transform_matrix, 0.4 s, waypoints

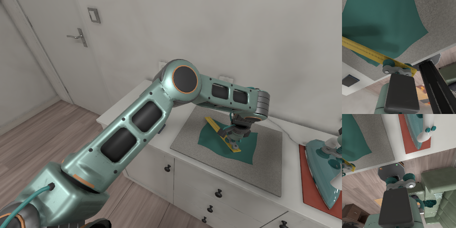R 557 -259 245, 0 0 -100, 0 -100 0, 40. L 595 -3 92, 0 1 -100, -78 -63 0, 40. Camera 124 38 648, 64 34 -69, 47 -88 0
right matrix: 1.000 0.001 0.000 0.557 0.001 -1.000 0.000 -0.259 0.000 0.000 -1.000 0.245; gripper: 0.040
left matrix: 0.625 -0.780 -0.002 0.595 -0.780 -0.625 0.006 -0.003 -0.006 -0.002 -1.000 0.092; gripper: 0.040

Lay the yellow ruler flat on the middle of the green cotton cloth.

right matrix: 1.000 0.001 0.000 0.557 0.001 -1.000 0.001 -0.259 0.000 -0.001 -1.000 0.246
left matrix: 0.678 -0.735 0.005 0.619 -0.735 -0.678 0.000 -0.043 0.004 -0.004 -1.000 0.058
